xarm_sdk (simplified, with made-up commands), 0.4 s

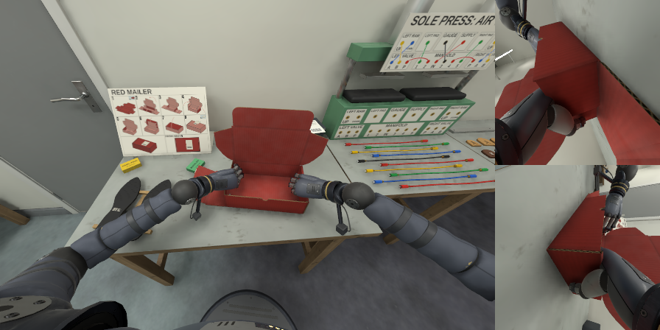R 525 -151 24, 68 1 -73, 2 100 3, 11, tips 13 31 126, 22 57 125, 4 57 126, -13 58 121, -27 60 109. L 553 113 44, 90 -1 -44, 1 100 -1, 14, tips 15 -32 124, 21 -62 126, 5 -61 125, -13 -59 121, -28 -60 110. Base. Head 6 46. Camera 123 10 544, 70 7 -71, 10 -99 0
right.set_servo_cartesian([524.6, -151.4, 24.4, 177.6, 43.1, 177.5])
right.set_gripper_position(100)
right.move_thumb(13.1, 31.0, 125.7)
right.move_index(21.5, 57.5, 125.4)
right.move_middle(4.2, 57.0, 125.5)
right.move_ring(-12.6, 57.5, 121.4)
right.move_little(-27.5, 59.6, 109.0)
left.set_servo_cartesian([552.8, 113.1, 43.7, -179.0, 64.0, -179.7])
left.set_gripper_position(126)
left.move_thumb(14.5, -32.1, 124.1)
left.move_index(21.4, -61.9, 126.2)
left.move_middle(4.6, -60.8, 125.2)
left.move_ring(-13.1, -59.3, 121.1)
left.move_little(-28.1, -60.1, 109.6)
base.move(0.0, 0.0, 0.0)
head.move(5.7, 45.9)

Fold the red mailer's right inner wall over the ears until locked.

right.set_servo_cartesian([528.4, -155.2, -2.5, 177.0, 46.3, 178.3])
right.set_gripper_position(2)
right.move_thumb(19.5, 48.0, 121.1)
right.move_index(21.0, 57.0, 125.5)
right.move_middle(4.1, 57.1, 125.7)
right.move_ring(-12.6, 57.4, 121.6)
right.move_little(-27.5, 59.3, 109.5)
left.set_servo_cartesian([558.1, 113.7, 33.1, -179.2, 65.7, -180.1])
left.set_gripper_position(193)
left.move_thumb(15.3, -25.5, 124.1)
left.move_index(21.4, -64.0, 125.2)
left.move_middle(4.1, -63.4, 125.1)
left.move_ring(-12.4, -64.6, 121.3)
left.move_little(-27.6, -66.1, 109.5)
base.move(0.2, 0.0, 0.0)
